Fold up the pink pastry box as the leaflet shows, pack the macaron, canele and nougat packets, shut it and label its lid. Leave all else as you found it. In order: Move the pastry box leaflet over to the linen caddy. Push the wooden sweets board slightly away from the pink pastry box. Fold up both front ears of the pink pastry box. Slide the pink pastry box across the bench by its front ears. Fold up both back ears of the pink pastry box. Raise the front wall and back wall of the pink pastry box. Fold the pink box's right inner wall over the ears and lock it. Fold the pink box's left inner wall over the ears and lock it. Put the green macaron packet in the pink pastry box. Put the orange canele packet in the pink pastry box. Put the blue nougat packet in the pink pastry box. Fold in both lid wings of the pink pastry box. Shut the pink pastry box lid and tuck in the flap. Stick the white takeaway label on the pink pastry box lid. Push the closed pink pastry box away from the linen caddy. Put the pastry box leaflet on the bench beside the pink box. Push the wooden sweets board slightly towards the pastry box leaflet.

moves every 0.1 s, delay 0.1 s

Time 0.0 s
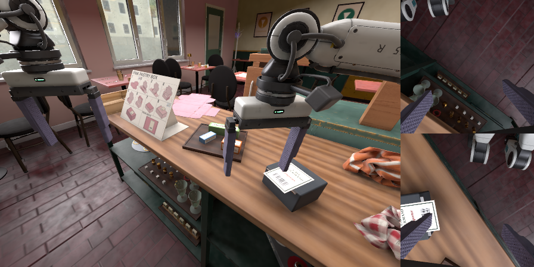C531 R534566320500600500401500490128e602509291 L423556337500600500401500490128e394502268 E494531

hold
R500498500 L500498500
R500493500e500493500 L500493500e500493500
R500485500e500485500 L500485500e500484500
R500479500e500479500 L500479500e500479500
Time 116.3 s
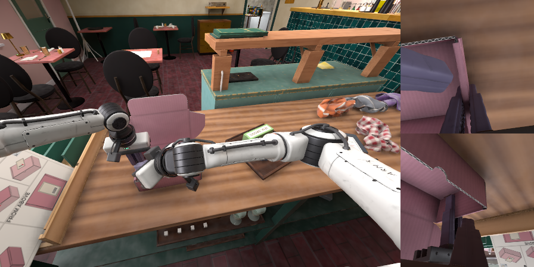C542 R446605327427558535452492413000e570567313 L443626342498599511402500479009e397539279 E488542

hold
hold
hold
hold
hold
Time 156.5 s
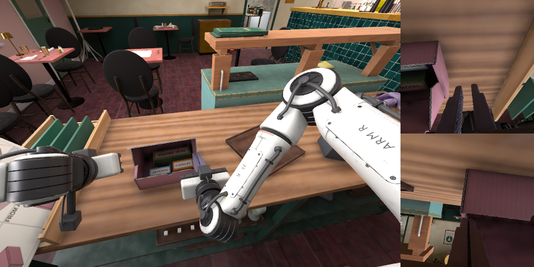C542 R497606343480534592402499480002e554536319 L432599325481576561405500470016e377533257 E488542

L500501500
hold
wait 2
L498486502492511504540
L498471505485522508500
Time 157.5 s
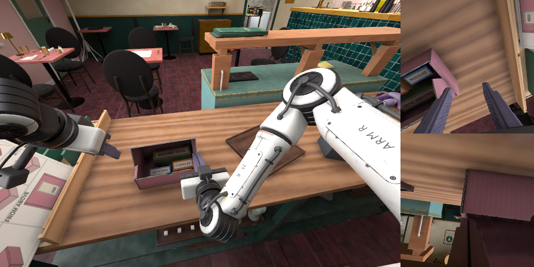C542 R497606343480534592402499480002e554536319 L432584328491589545402483514056e376523253 E488542

L511470500486530509500
L514472500487530509500
L520476501488531508500
L527481504489531507500
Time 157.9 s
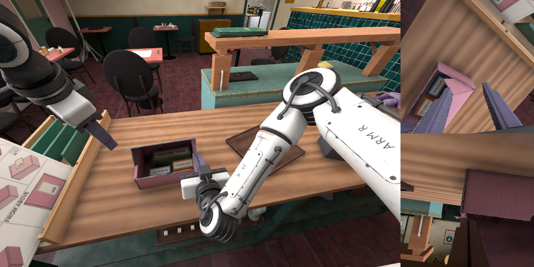C542 R497606343480534592402499480002e554536319 L437571328496596529422479558056e382514259 E488542

L535491509490528506500e532489530
L542499513491524504500e538493533
L545504514493521503500e539499532
L544507514494520502500e540502529
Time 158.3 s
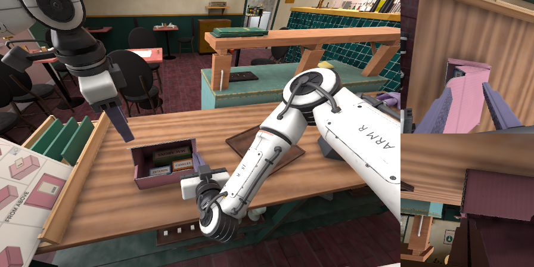C542 R497606343481534592402499480002e554536319 L454568332498599515453486587056e396510272 E488542

L544508515494519501500e542504527
L541507514495517501500e541505523
L526504509497510500500
L509501503500504500500
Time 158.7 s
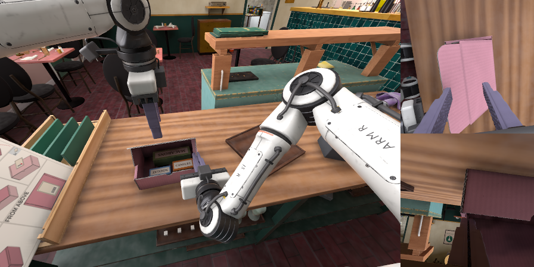C542 R497606343480534592402499480002e554536319 L472571338498600506478493597056e415511284 E488542

hold
hold
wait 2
L499500501
hold
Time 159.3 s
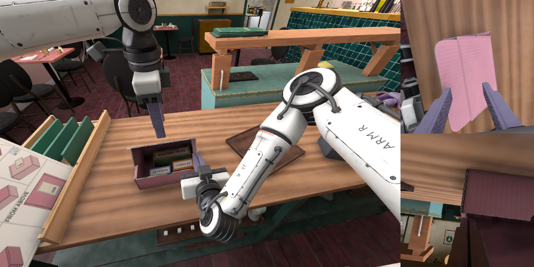C542 R497606343480534592402499480002e554536319 L472571338498600507480493598056e417512285 E488542

L499500501
hold
hold
hold
L499510501500499500500
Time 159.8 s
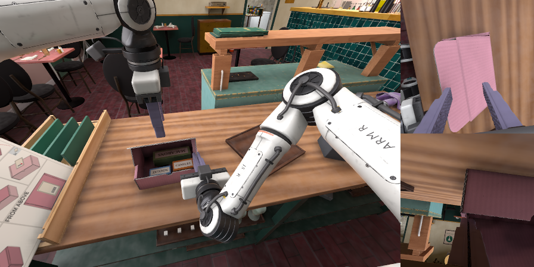C542 R497606343480534592402499480002e554536319 L472571338498600507479493598056e417512285 E488542

L499520501
L500520498
L501514494
L502514493
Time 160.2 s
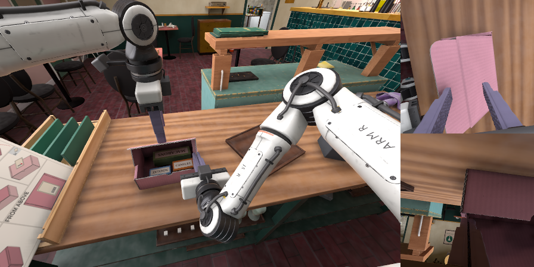C542 R497606343480534592402499480002e554536319 L472577338498600507478493597056e416515285 E488542

L501516493
R500500500500500500500 L501519493501500500500
L502520492
L501520495501500500500e497504500
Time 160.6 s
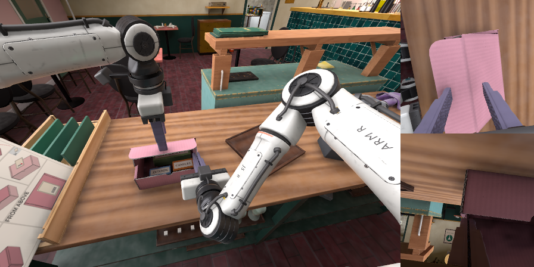C542 R497607343480533592402499480002e554537319 L473583335499600508478492597056e413518285 E488542

L501519497
L500517501501500501500
L498516505502500501500
L498514508502500501500
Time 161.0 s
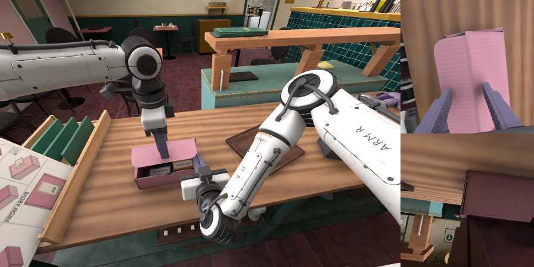C542 R497607343480533592402499480002e554537319 L473589335498600509478491597056e413519286 E488542

L498512509502500501500
L497512510
R499499500 L497512510501500500500
L497509507
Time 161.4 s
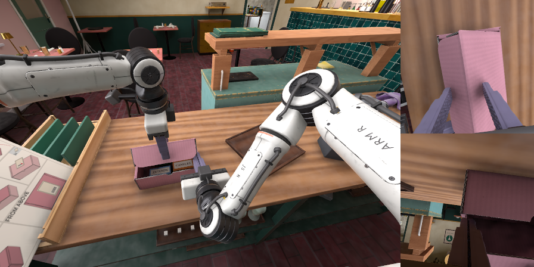C542 R497607343480534592402499480002e554536319 L472594338497599511478488597057e413522286 E488542

hold
L499504502500500500497
L499503501500500500509
hold
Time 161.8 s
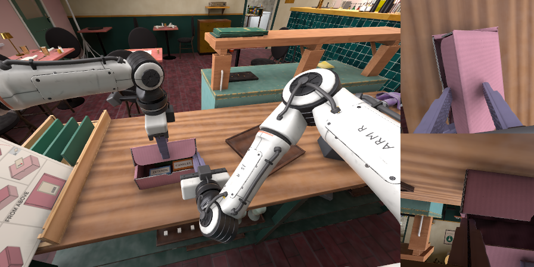C542 R497607343481534592402499480002e554536319 L472595340498599512478488597057e413522287 E488542

hold
hold
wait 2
R500499500500500500511 L499502500500500501492
hold
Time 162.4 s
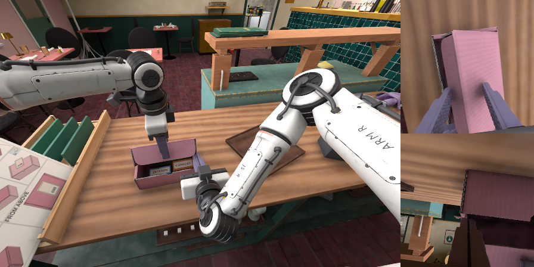C542 R497606343481534592402498480002e554536319 L472595340498599512478488597056e413523287 E488542

hold
hold
L500502498
R500501500 L500502498499500500500
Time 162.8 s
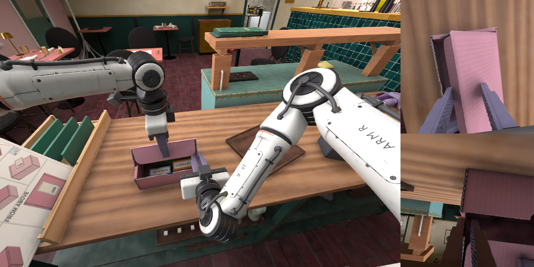C542 R497606343481534592402498480013e554536319 L472595340497599513478487597049e414522287 E488542

R503501488498500499500
R508501465495500499500e495505500 L500501498e500500500
R518499465491504498500e502503500 Le501498500
R529497488488512498500e519496501 L500500499e501499500
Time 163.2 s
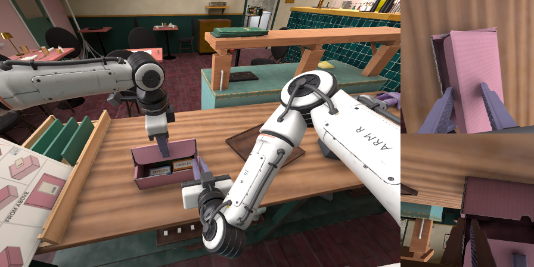C542 R501606332483541589402499482013e554537319 L472595340497599513478487597049e414522287 E488542

R534495514492513499500e531489500 L500502498501500501500
R531492532502507500500e533485499 L500504497504500501500
R521492532507502500500 L500508495508500502500
R509495516 L501513494512500503500
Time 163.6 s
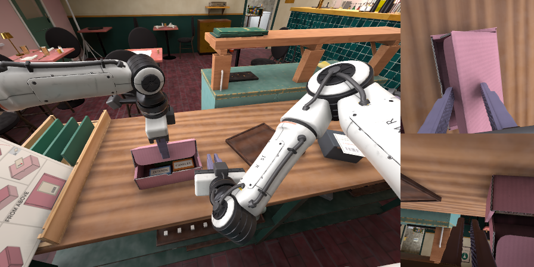C542 R513603341494544590400499494013e564533319 L472596339496598517479482596049e413522286 E488542

R502499504 L501515493514500503500
R500500500 L501516494515500503500
L501516494514500504500
L500515495512500503500
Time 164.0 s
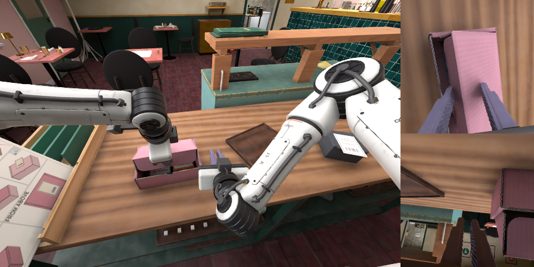C542 R514603343494542591400499494013e568531319 L472602336491590542480457588049e410521285 E488542

L500512497509500502500
hold
hold
hold
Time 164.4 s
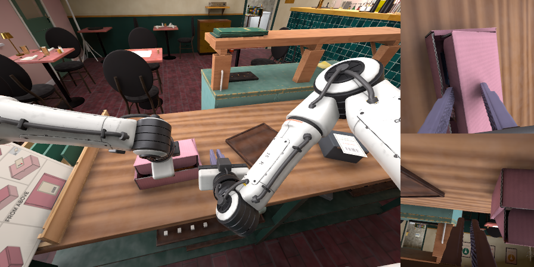C542 R514603343494542591400499494013e567531319 L473604336489586549481450584049e411522285 E488542

hold
hold
R500501501
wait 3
R522499514502497492520e526496496 L499502498484500497532
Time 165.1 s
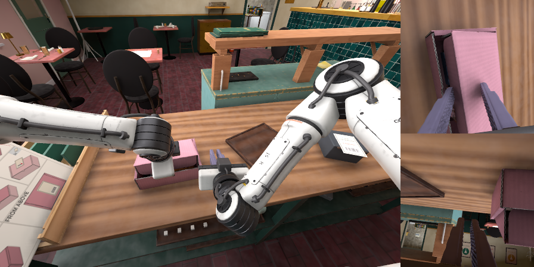C542 R514603343494542591400499494013e567532319 L473604336489586549481450584049e411522285 E488542

R546498528504494484500e560496489 L500501495471500494500
R557497531505492482500e579502478 L503500494474500494500
R558497527505492481500e580506468 L504502493484500496500
R559496521506492480500e579511456 L503503493492500498500
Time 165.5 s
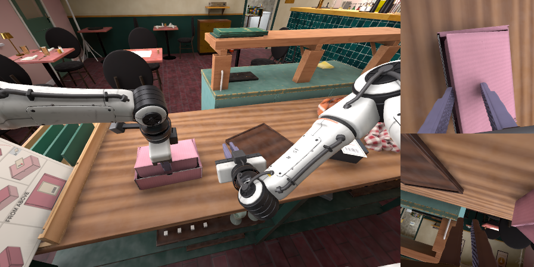C542 R533602354495538592403521486033e597532309 L473604334495598520478480596049e411524286 E488542

R560496515506492480500e576514444 L502504494
R562497508505493481500e572518430 L502504494
R561496502505493481500e561519419 L501502497
R561496495506493482500e548517410 L500505497
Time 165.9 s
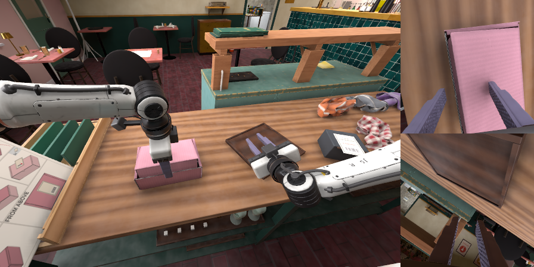C542 R555601359494533594414546478033e622537289 L473605332496599515478484596081e411524286 E488542

R561497490506493482500e536514408 L500509498
R562497487505493482500e521500416 L500514497e501503501
R562497485505493482500e509488430 L500518496e502506502
R565497483505493481500 L500517498e501509502
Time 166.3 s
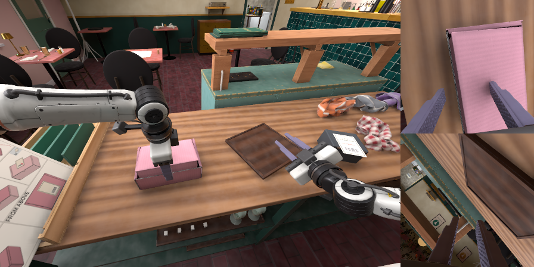C542 R581599356492527596432569475033e637542252 L474608331496599516478483596081e411525286 E488542

R562496483505493482500 L500514499
R557497484505494483500 L500510499
R556499485504495483500e495486473
R556499485504494483500e497476493
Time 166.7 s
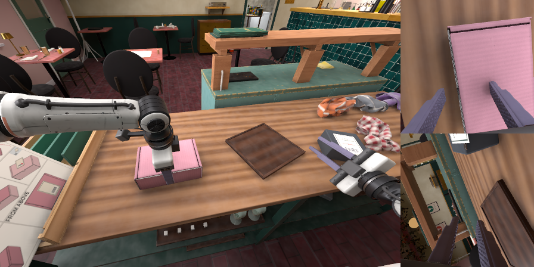C542 R612598347489523597460588475033e636535225 L474612331496599517478483596081e411528287 E488542

R557498484505493483500e498476502
R557497484505492483500
R556498484504492483500
R539499489503495488500
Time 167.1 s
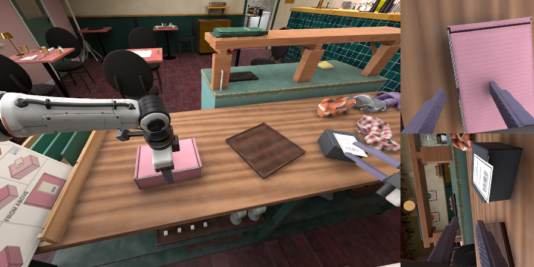C542 R634596341485520597483596478033e636527226 L474612331496598517478483596081e411527287 E488542

R516499496
R502500500
hold
hold
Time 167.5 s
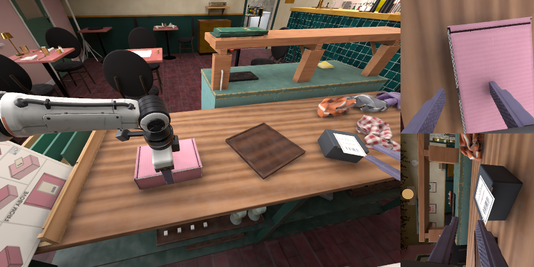C542 R644596338482519597495598480033e636525229 L474612331496599517478483596081e411527287 E488542

R501511505501501500500 L500490501
R503526512 L500471503
R505527517501501499500 L501461513498500499500
R506519518501502499500 L503465523e513486503
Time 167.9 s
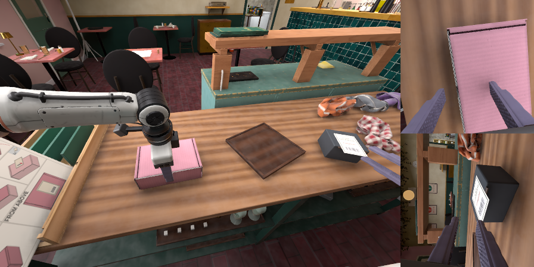C542 R645601340483518597494598480033e638529233 L474606331496599516478484596081e411525286 E488542

R506510519e502513516 L504470530498500500500e520489506
R505504519 L505472533497500500500e524493507
R504501512 L504472533e526494507
R502500505 L504472532499500499500e528494507
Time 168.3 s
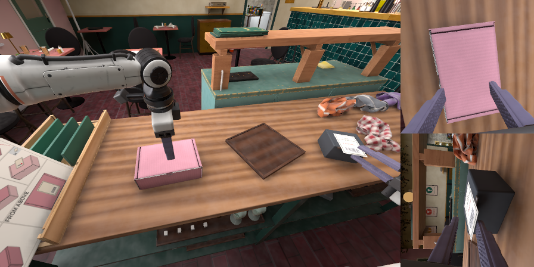C542 R647607348485517597495598482033e638535241 L475592343497599512478488597081e419521288 E488542

L503480522499500499500
L501493509
hold
hold
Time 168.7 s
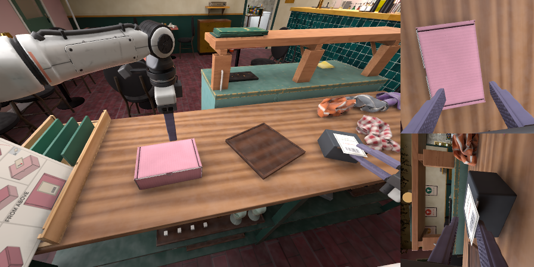C542 R648607349485518597495598481033e638536242 L477584352498600509478490597081e427519290 E488542

R500500500500500500468 L500500501501499500460
L500500501500499500460
L500500500500500500460
L500500500500500500460
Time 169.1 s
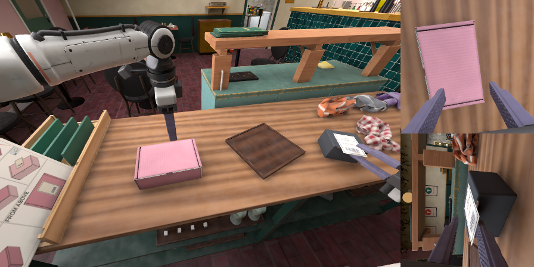C542 R648607349485518597495598481033e638536242 L477584352498599510477490597074e427519290 E488542

L500500500500500500474
hold
hold
R500500500
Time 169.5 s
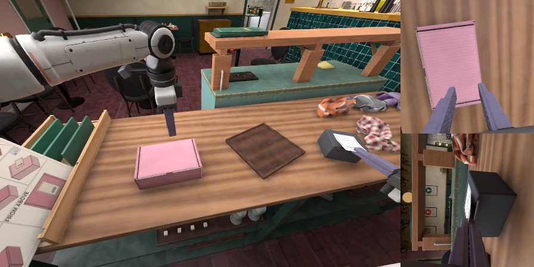C542 R648607349485518597495598481000e638536242 L477584352498599510478490597041e427519290 E488542

hold
R499494498501500500500
R499485497502500500500
R496476497
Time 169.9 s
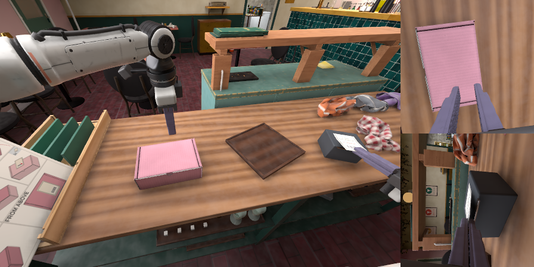C542 R648605349485517597495598482000e638535239 L477584352498599510478490597027e427519290 E488542

R491469500501499500500
R474475503500497500500
R452487506500496500500e498497485
R439495508500495500500e499504489
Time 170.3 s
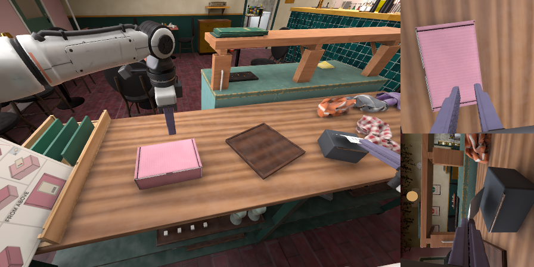C542 R642595349483516597495598483000e638531233 L477584352498599510478490597027e427519290 E488542

R436497508500494500500e500509496
R436498508501494500500
R435499508500494500500
R435498508500494500500
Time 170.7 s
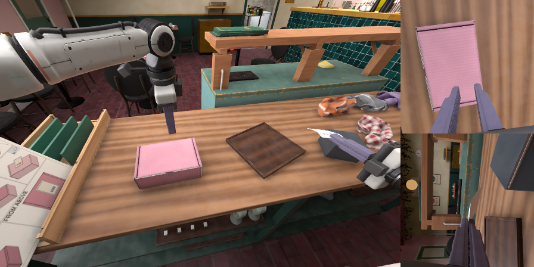C542 R615592353476516596497598483000e638533231 L477583352498599510478490597027e428519290 E488542

R435498507500494500500
R435499507500494500500
R435499506500494500500
R436499503500495499500
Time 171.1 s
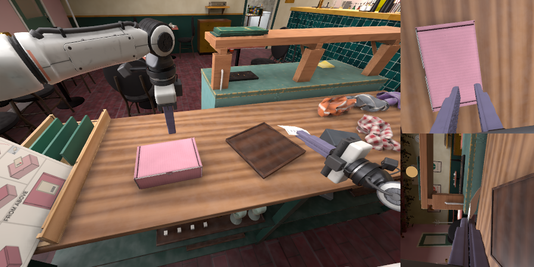C542 R586591356468516593498598483000e638537240 L477583352498599510478490597027e428519290 E488542

R436499500500495499500
R436500497500494500500
R436500495500494500500e489509549
R436500492500494500500e483508553
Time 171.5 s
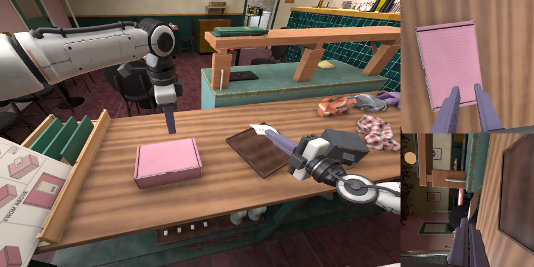C542 R558591356461516591499598483000e637541258 L477583352498599510478490597027e428519290 E488542

R436500489500494500500
R437501487500494500500
R437502485500494500500
R437501484500494500500e459515550
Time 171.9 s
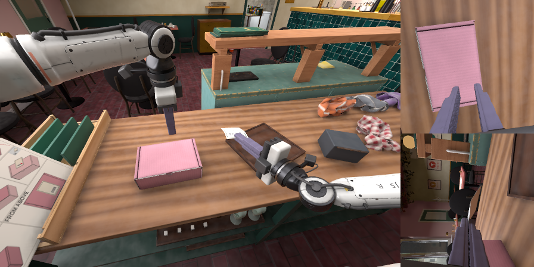C542 R530592352453516587501598483000e627546281 L477584352498599510478490597027e427519290 E488542

R437501483500494500500e454515547
R437501483500494500500e449516542
R437501483500494500500e446517536
R437501483500494500500e443517530
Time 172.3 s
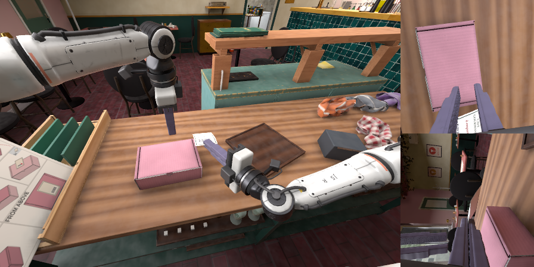C542 R499593344445516582503599483000e601555305 L477584352498599510478490597027e427519290 E488542

R438501483500494500500e444515524
R456500488499496500500
R482500494
R498500499
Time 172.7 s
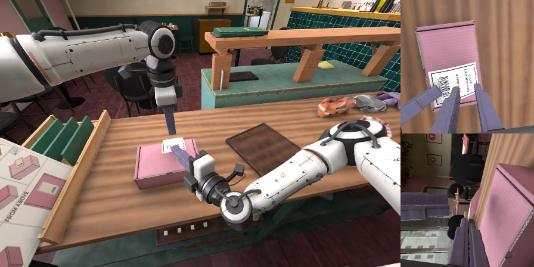C542 R478593338440516578504598483000e585560312 L477584352498599510478490597027e428519290 E488542

L500500500
hold
R501508500 L497510505501500501500
R502518500 L494524512503500501500
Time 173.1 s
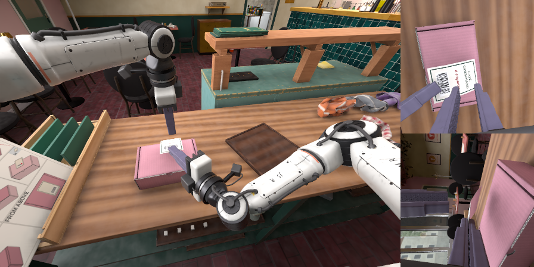C542 R477593338440516578504598483000e585560312 L477584352498599510478490597027e427519290 E488542

R502522499 L492533516504500501500
R501519497e496511497 L491534516504500501500
R501516496e495508498 L493530512504500501500
R501513497 L496527508
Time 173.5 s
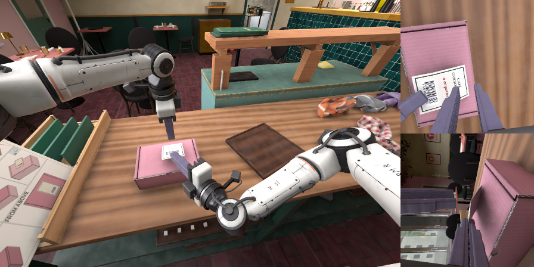C542 R478601337440516578504598483000e584564311 L473597358496599515478485596027e427526291 E488542

R501508498 L498523504
L500519501
L500515500
R500500500 L500511500e499502499
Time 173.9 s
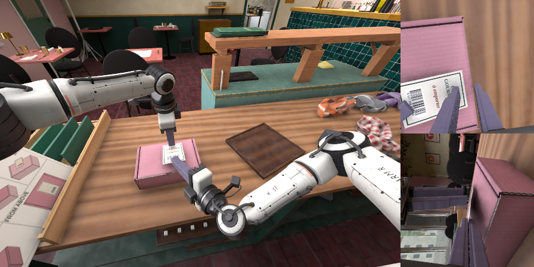C542 R478605336439516578504598483000e584566310 L472608360496599517478483596027e427532292 E488542

L500506500
hold
hold
R500500500500500500513
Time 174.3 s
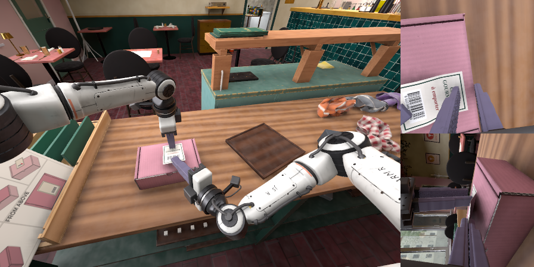C542 R478605337440516578504598483000e584566310 L472609361496599517478483596027e427532292 E488542

hold
hold
hold
hold
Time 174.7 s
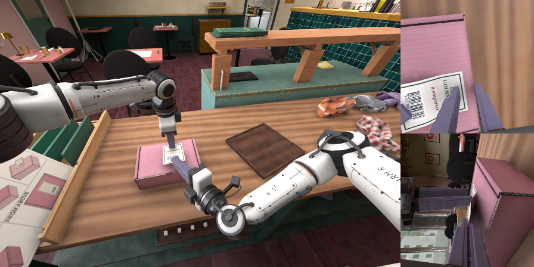C542 R478605337440516578504598483012e584566310 L472609361496599517478483596027e427532292 E488542

hold
R501500496
R504499481
R511496468 L500501496500500500500
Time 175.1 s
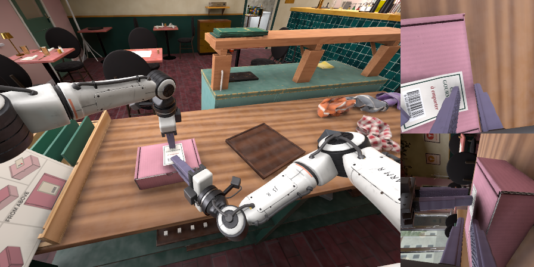C542 R479605335440516578504598483013e584567310 L473609360496599516478483596027e427532292 E488542

R525490469e515502493 L504495482497500500500
R530486477e522495493 L508490466494500499500
R519490487e515496495 L510490457493500498500
R506497497e504500497 L509498457492500498500
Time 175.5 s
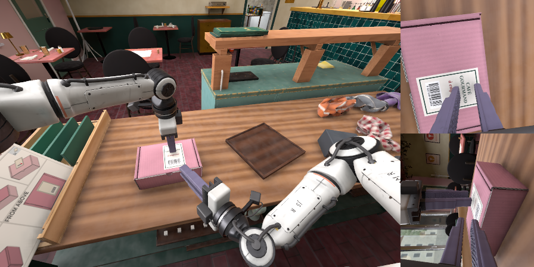C542 R488600323440517578504598482013e590567307 L475606351497599511478488597027e424530291 E488542

Re499500499 L506507469494500499500
R500500501 L504511482496500499500
L502513492
L501512498
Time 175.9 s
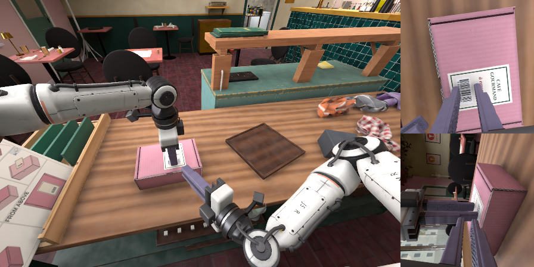C542 R489600323440516578504598483013e591567307 L477610339499600504478496597027e420530290 E488542

L500507500
hold
hold
R497505500493508509540 L498484499
R494510500485515518540 L494465497
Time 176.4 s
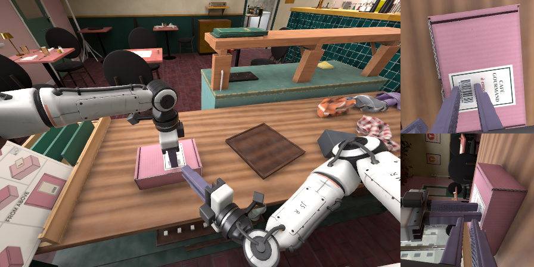C542 R489600323440516578504598483013e591567307 L477611339499600504478496597027e420531290 E488542

R492511499482517522540e472536490 L483459492e482476490
R493511499482518522540e473533489 L472467485e472478484
R493511499482518521540e474532486 L465474481e466484480
R493512498482517521540e476529483 L462477479e464488478
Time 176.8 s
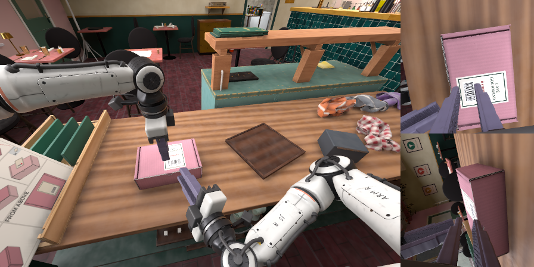C542 R486605322457522587464585461041e578585301 L468595334499600504478496597027e408521284 E488542

R493512498483517521538e478526482 L462478479e465490476
R493512497483517521500e478524481 L465481481e470492477
R492513497482517521500e479523480 L478489488
R492513497482517521500e480521480
